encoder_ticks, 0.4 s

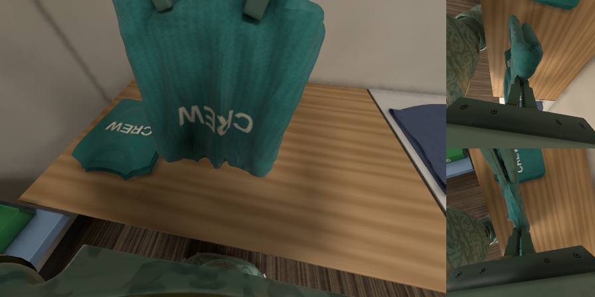R joints 133 17 -67 93 -105 122 -39, 411 7 410, 12 31 -94, 99 -9 10, 6. L joints 132 35 -68 98 -104 132 113, 421 114 410, 6 -29 -96, 99 -9 10, 5. Torso joints 224. Base. Head 9 54. Camera 189 10 448, 58 9 -81, 15 -99 0
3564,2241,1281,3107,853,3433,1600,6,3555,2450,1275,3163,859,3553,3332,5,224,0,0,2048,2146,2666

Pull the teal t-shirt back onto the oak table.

3565,2240,1281,3106,853,3434,1600,3,3555,2451,1275,3163,859,3553,3330,4,225,-9,-84,2036,2145,2666
